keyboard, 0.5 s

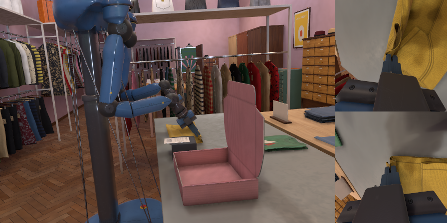R 130 380 1304, 54 84 4, -84 54 -6, 2. L 87 332 1609, 52 85 4, -85 53 -6, 3. Base. Camera 430, -1 19 98, 100 7 0

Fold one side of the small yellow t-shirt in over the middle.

R> a16 f7 s1 l6 x2 L> a34 f25 s1 l5 z3
